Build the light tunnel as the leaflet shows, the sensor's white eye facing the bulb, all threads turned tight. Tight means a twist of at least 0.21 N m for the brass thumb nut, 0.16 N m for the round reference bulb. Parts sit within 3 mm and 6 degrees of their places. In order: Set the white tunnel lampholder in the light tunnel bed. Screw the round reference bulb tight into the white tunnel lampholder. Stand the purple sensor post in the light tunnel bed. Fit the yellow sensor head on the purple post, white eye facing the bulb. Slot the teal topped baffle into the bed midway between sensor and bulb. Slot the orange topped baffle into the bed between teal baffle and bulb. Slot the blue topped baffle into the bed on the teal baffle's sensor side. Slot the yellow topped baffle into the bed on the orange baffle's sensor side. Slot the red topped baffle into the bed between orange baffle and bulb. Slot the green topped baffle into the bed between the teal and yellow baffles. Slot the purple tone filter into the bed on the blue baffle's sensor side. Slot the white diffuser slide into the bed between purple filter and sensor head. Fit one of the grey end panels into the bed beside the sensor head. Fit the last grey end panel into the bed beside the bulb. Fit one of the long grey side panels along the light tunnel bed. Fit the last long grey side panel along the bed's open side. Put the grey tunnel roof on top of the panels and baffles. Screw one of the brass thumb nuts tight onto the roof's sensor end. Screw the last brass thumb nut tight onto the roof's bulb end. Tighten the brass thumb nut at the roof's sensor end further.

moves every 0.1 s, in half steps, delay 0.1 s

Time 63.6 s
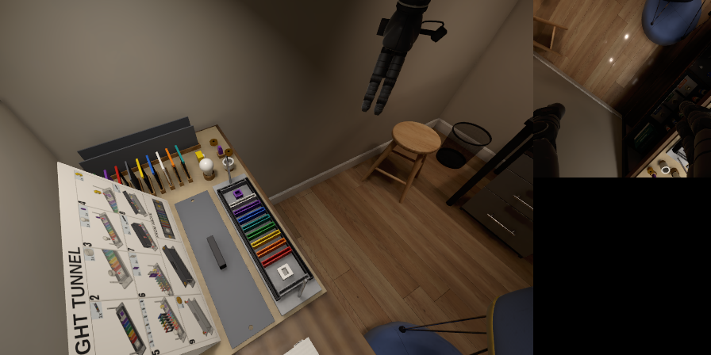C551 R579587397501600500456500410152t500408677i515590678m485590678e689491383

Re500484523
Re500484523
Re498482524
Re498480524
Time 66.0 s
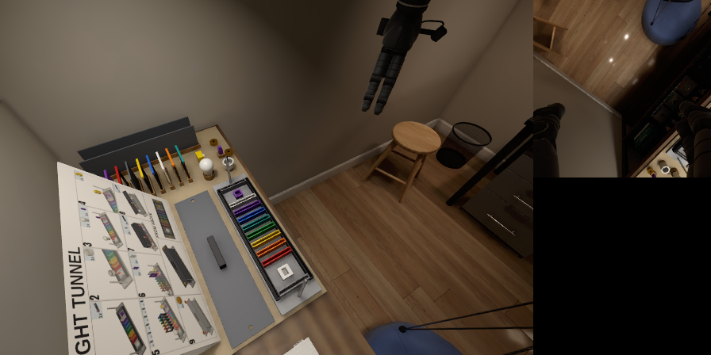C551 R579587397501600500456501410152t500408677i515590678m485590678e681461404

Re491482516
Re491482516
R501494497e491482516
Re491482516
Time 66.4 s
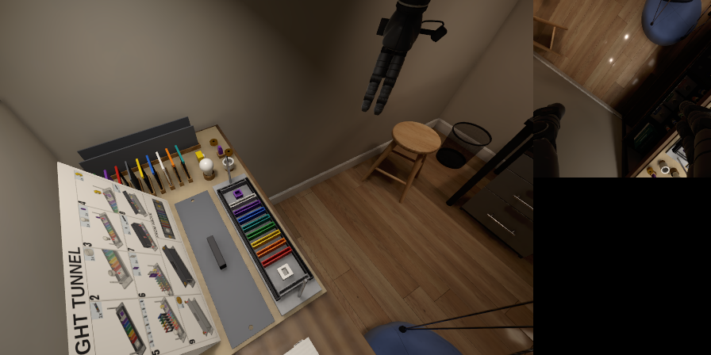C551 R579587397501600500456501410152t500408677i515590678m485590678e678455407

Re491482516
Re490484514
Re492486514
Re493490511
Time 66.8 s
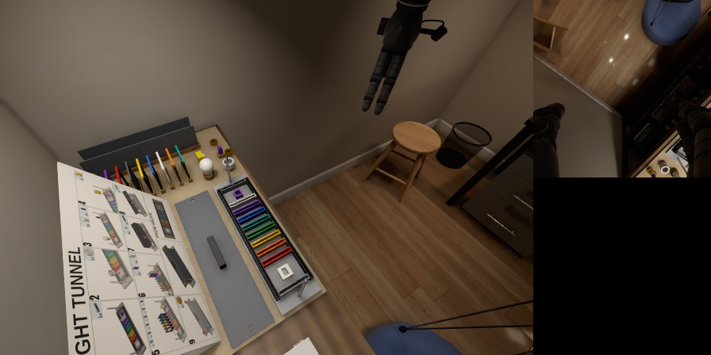C551 R579587397501600500456501410152t500408677i515590678m485590678e676450409

Re495492510
Re495492510
R501494496e495492508
Re496494508
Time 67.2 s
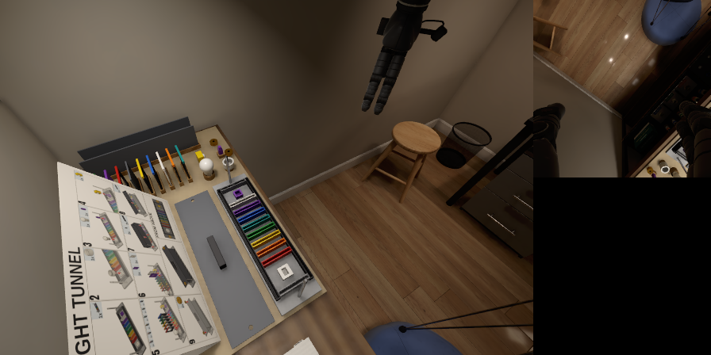C551 R579587397501600500456500410152t500408677i515590678m485590678e674447411

Re498496507
hold
Re498498507
R501496497
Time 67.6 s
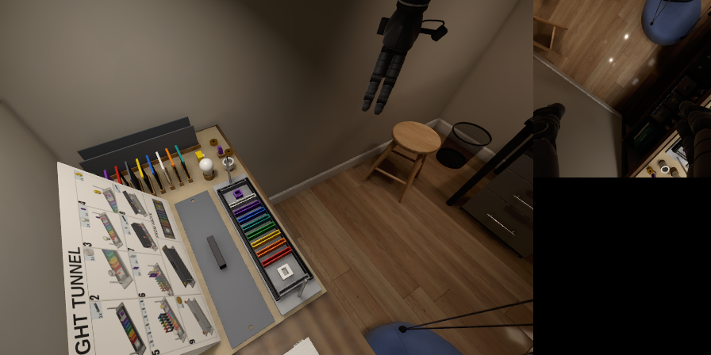C551 R579587397501600500456500410152t500408677i515590678m485590678e672445411

hold
hold
hold
hold
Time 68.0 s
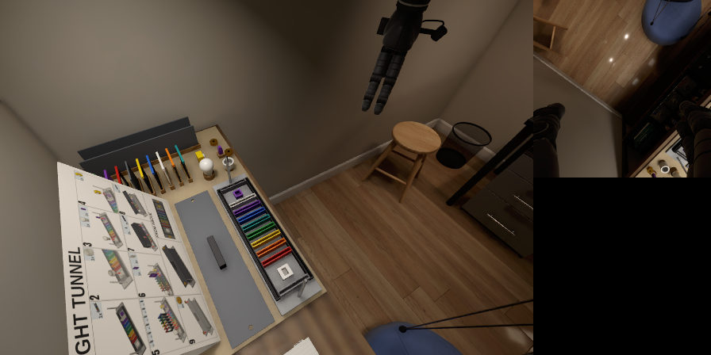C551 R579587397501600500456501410152t500408677i515590678m485590678e672445412

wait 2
R502496499
R504494501
R504494501
R505494502503500501500
R506494504
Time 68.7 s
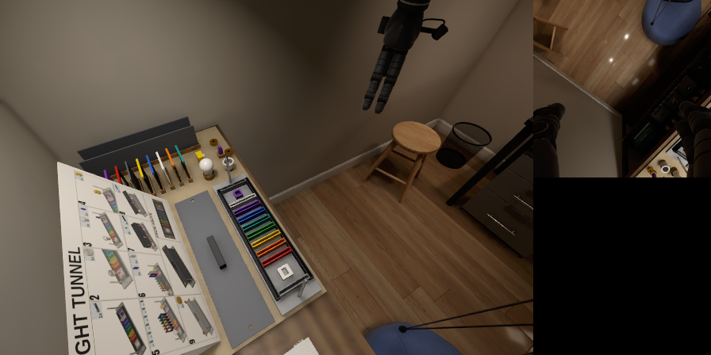C551 R579587398501600500456500410152t500408677i515590678m485590678e673445412

R508492504e509498501
R508492505e509498501
R509492507e511500502
R512494509503500501500e516502503
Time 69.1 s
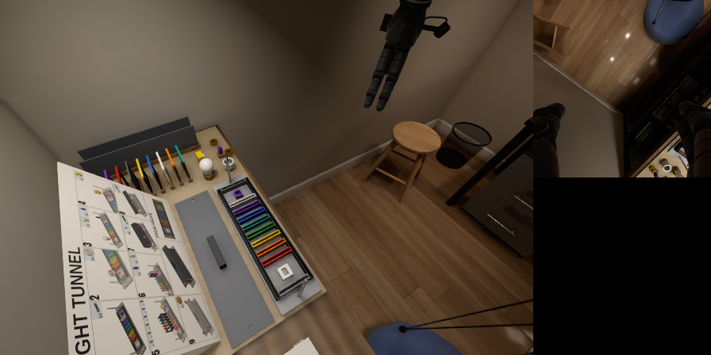C551 R580586400500600501456501410152t500408677i515590678m485590678e675444412

R514492510
R514490510
R515490512502498499500
R515492512
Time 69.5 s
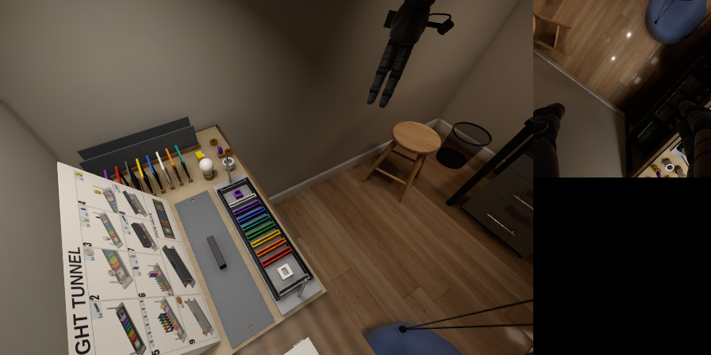C551 R583585402499600502456502410152t500408677i515590678m485590678e678444412

R516490513504500501500e516498498
R518490515e520496497
R520488514e523500498
R521490516503498501500e523504500
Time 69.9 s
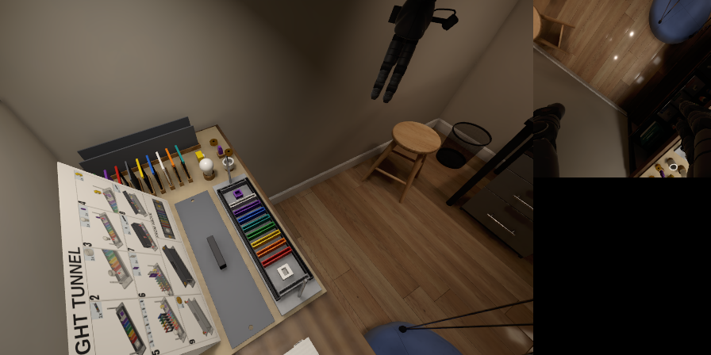C551 R586583406499600504457503410152t500408677i515590678m485590678e682443411

R521490518e523502500
R523490517
R523490515503500501500
R525492516504498501500
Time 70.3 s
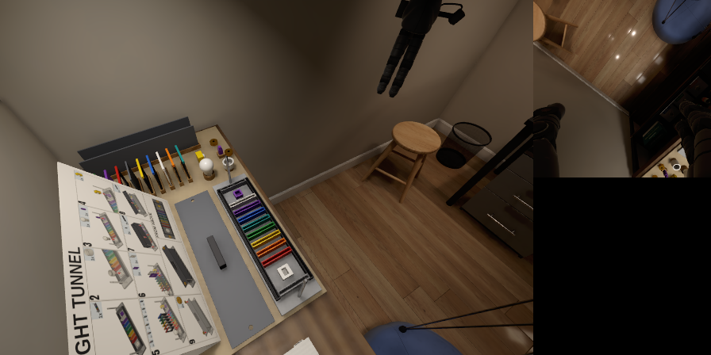C551 R591582410498600505458504409152t500408677i515590678m485590678e688443410

R525490516e524500496
R525490516502498499500e524498496
R525490516e527504499
R528492518504498501500e532508499
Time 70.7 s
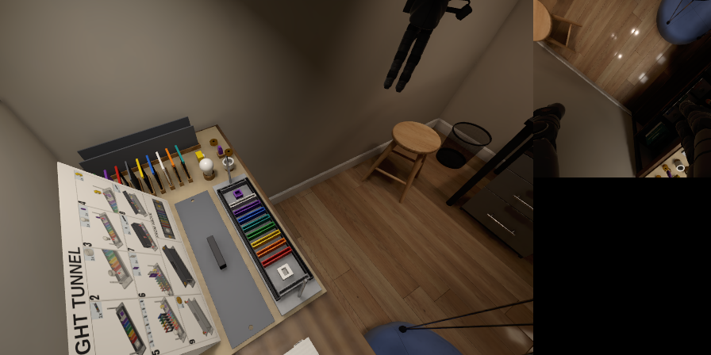C551 R596581415498600507459505409152t500408677i515590678m485590678e695442410

R530494517e533508498
R530492517503498501500e533508498
R531492516502498499500
R531494516502498499500
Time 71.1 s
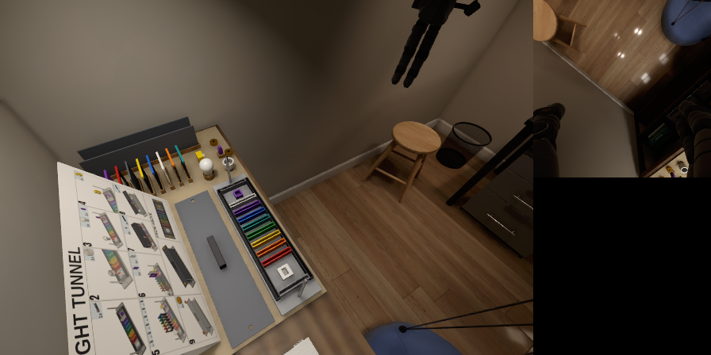C551 R602579419497600508460506409152t500408677i515590678m485590678e702443409

R531496514503498501500
R533498514503498501500
R534498511502496499500
R532498512502496499500
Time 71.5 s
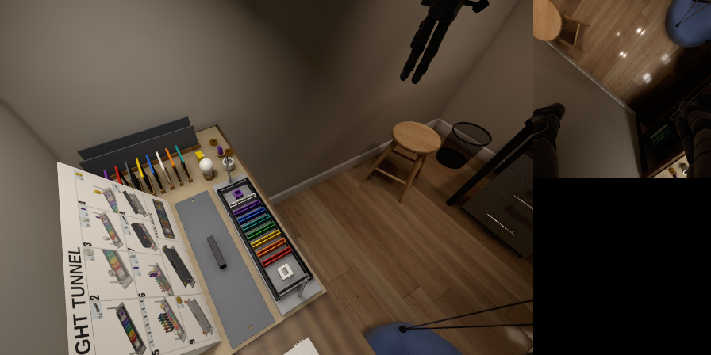C551 R609579423496600509461507408152t500408677i515590678m485590678e710446408

R531500510
R531500510502496499500
R533502509
R532504507500496500500
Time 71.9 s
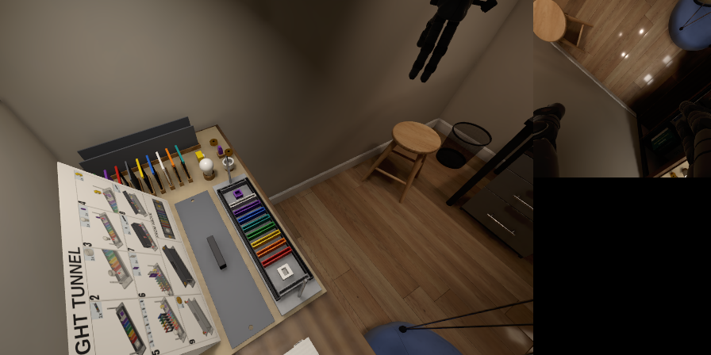C551 R616580426496599510464508407152t500408677i515590678m485590678e718448407

R532506505501496502500e540526498
R530506506501494502500e540530500
R529506504500494500500e539530501
R529508502500494500500e532530501
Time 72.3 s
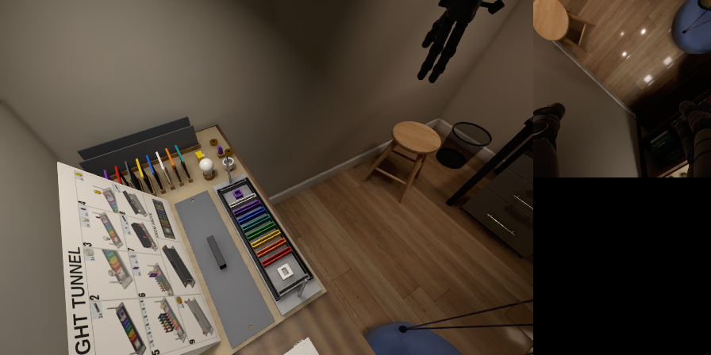C551 R623582429494599509467507406152t500408677i515590678m485590678e726452406

R528512500500494500500e532528499
R527512499500494500500e532528499
R525512497500494500500e532532501
R524512496498494501500e530534502
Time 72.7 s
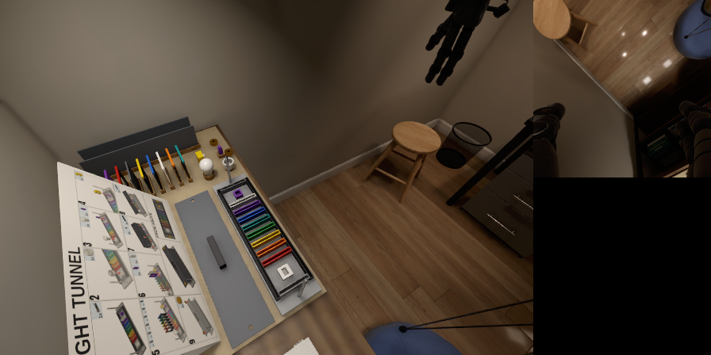C551 R629584430494599509472506404152t500408677i515590678m485590678e733457405

R522514496498492501500e528534500
R521516494498492501500e528534500
R519518493498492501500e526536501
R516518492500490500500e522534503
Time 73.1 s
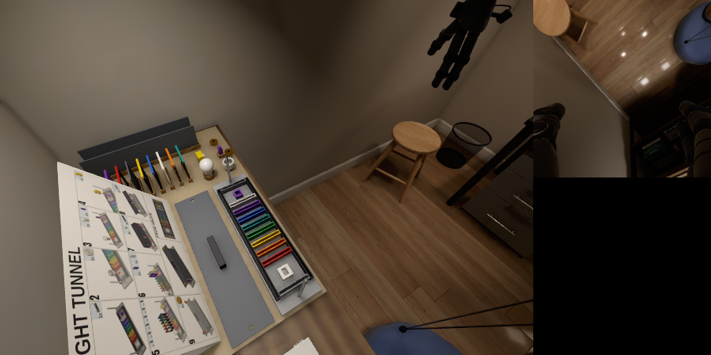C551 R634588429492599507477505403152t500408677i515590678m485590678e739463405

R516520490500490500500e522536503
R513520489498490501500e525542504
R510520488498490501500e520538503
R510520488498488501500e518536502
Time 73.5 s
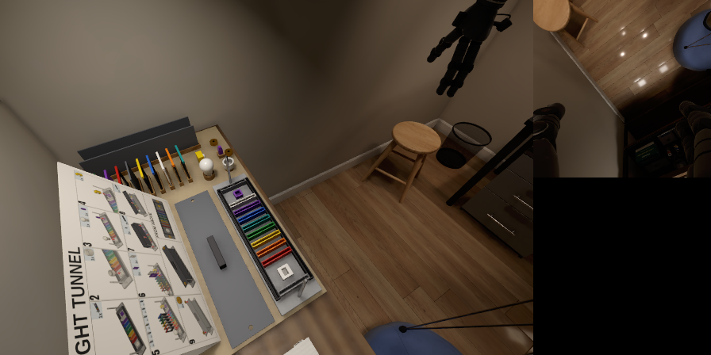C551 R637593428491599505484503401152t500408677i515590678m485590678e744471406

R507520485498488501500e516536503
R505520483499488503500e516540503
R502520482499488503500e516540503
R501522480498486501500e510538505
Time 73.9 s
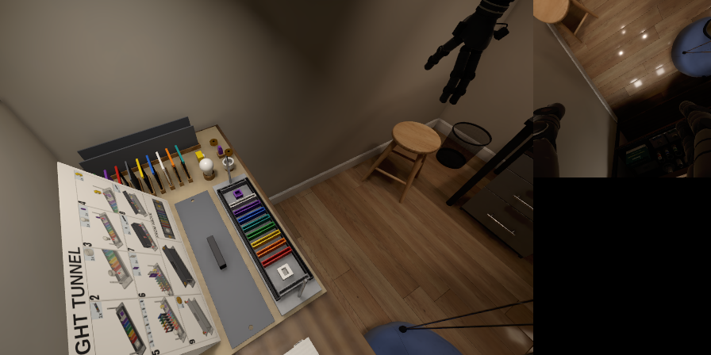C551 R639598426490599502493502400152t500408677i515590678m485590678e748479406

R499522481498486501500e508538505
R498522482498486501500e506536506
R495522481498486501500e505536507
R494520479498486501500e500532506
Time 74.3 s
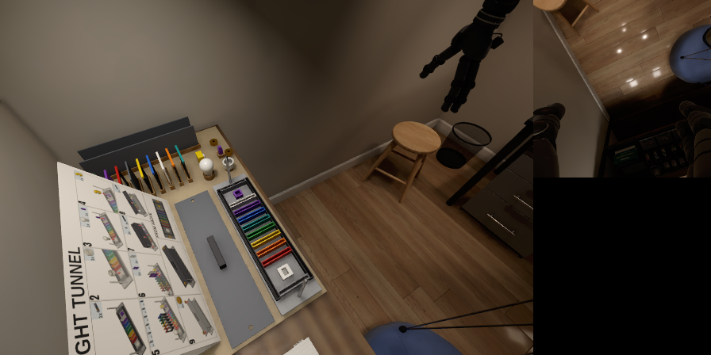C551 R638604422488599500503500400152t500408677i515590678m485590678e750487407

R492518479499484503500e499534504
R492518479499484503500e499534504
R490518478499484503500e496534506
R488518479501484502500e496532508
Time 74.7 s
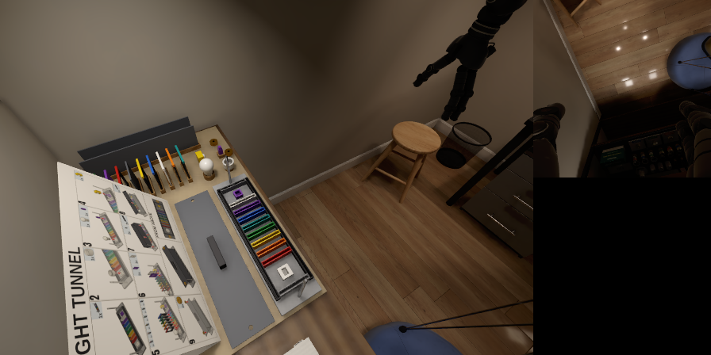C551 R637609418487599497514499401152t500408677i515590678m485590678e750495409

R486518480501482502500e495532508
R485516478500482500500e491528510
R485514478500482500500e493528509
R484512478501482502500e492526507
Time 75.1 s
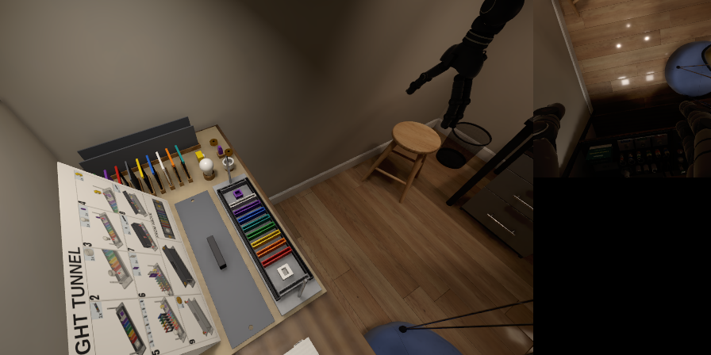C551 R634613414487599495527499404152t500408677i515590678m485590678e748502411

R484510480501482502500e490524508
R484514478500482500500e487524511
R482510479501482502500e488522509
R484510478501482502500e486522507
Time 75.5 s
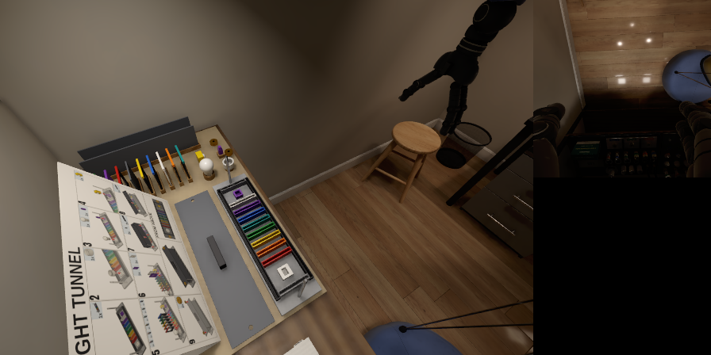C551 R630617410487599493540499408152t500408677i515590678m485590678e745507413

R482506479501480502500e484518508
R481506482503480501500e481516511
R482508481503482501500e482516509
R482504481503482501500e480514509
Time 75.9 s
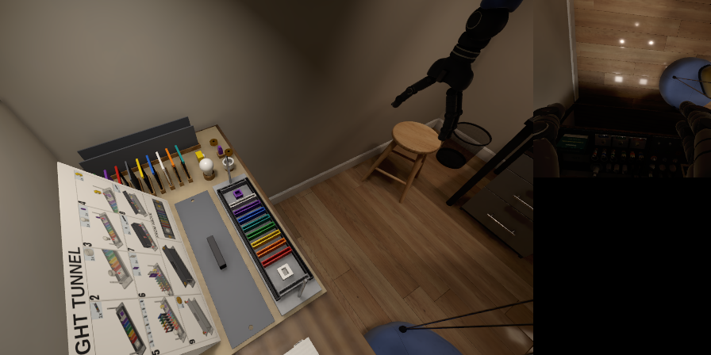C551 R626620406487599492553500415152t500408677i515590678m485590678e741512415

R485504482502480499500e480510509
R484502485503480501500e480508509
R482502485504482501500e480508509
R482500485504482501500e480508509
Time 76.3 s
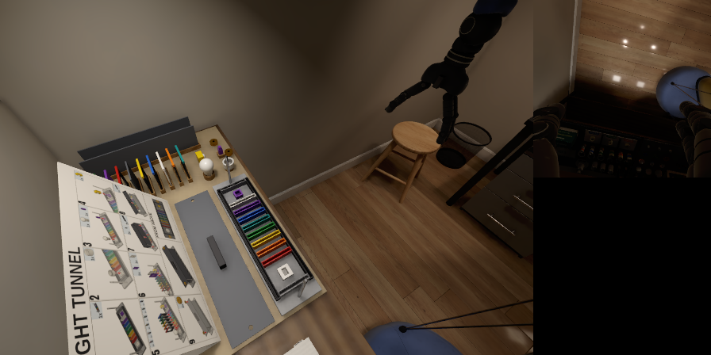C551 R622621403488599491564501424152t500408677i515590678m485590678e737514417

R484500487504482501500e482506509
R484498487504482501500
R485498488504482501500
R488498490504482499500
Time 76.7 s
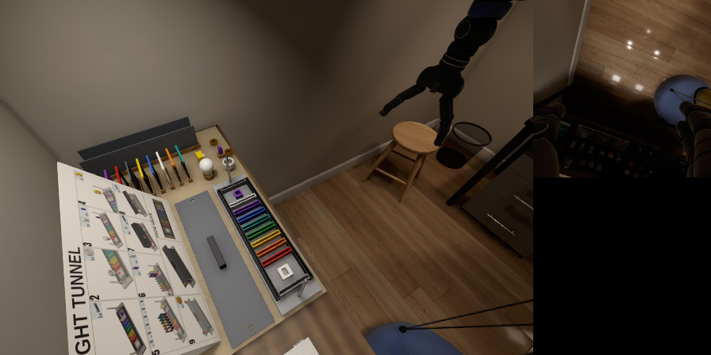C551 R619622401488599493574504433152t500408677i515590678m485590678e732516420

R488496490504482499500
R486496490504482501500e484500508
R486494492506482500500e486498507
R489494493506482498500
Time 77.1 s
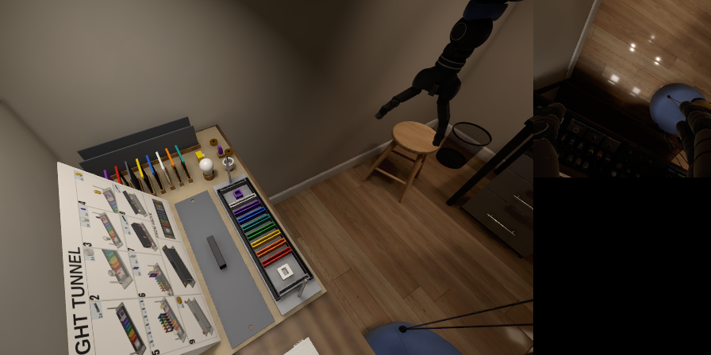C551 R616622399490599494583505444152t500408677i515590678m485590678e727517421

R489494493506484498500
R490494495506484498500
R490492497504484501500
R492492496504484501500
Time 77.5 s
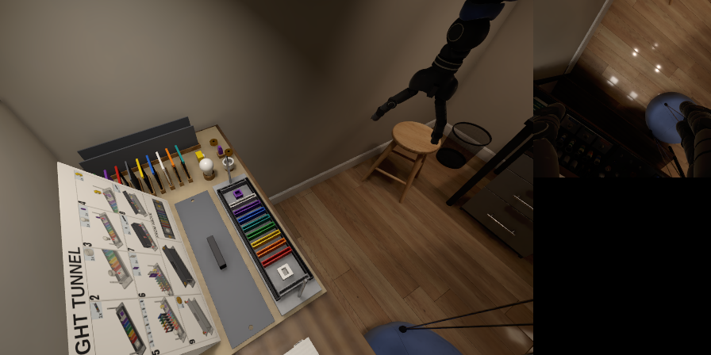C551 R613621399492600497589506455152t500408677i515590678m485590678e722517423

R493490498506484498500
R493490498508486497500
R493490498506486498500
R495492498506486498500
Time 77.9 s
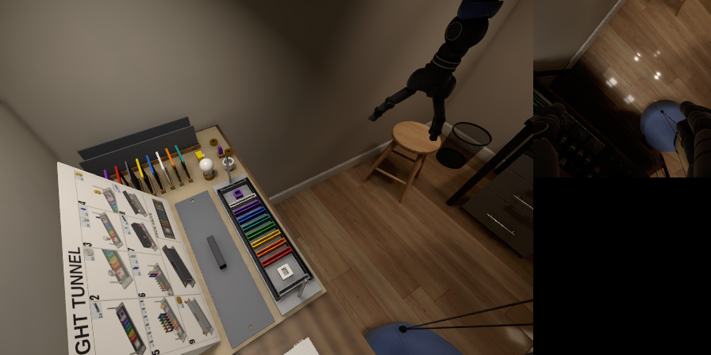C551 R611620399492600500594507466152t500408677i515590678m485590678e719518424

R494490500506486498500
R494490502506486498500
R496490501506488498500
R498490501506488498500
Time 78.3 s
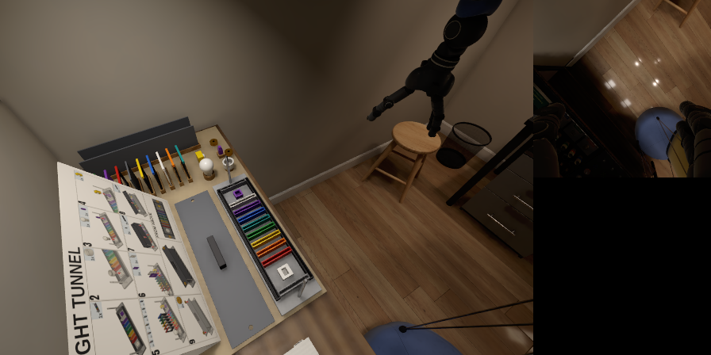C551 R610618400494600503597507477152t500408677i515590678m485590678e716518425

R498488501506488498500
R499488503506488498500
R497490503506490498500
R497490503506490498500
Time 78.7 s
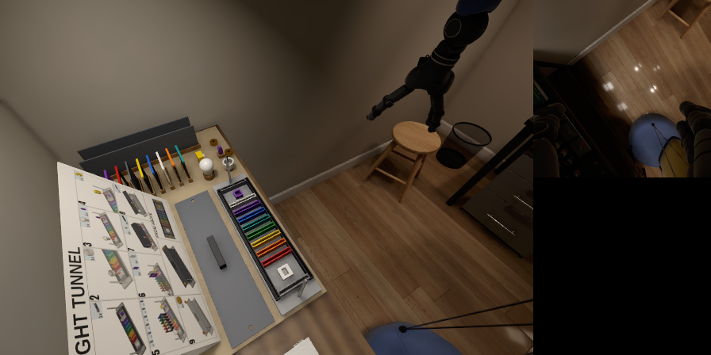C551 R609617401495600506599506486152t500408677i515590678m485590678e714518426

R497488503506490498500
R499488503506490498500
R501488502506492498500
R501490504505492496500
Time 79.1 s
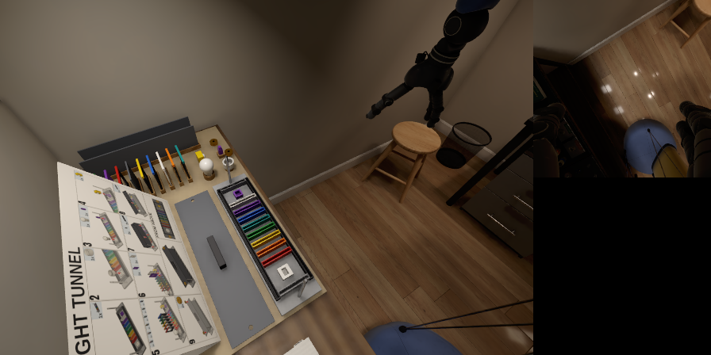C551 R609615403496599509600505494152t500408677i515590678m485590678e711516426

R501490504503492497500
R501490502504492499500
R501490502504494499500
R501488504506494498500
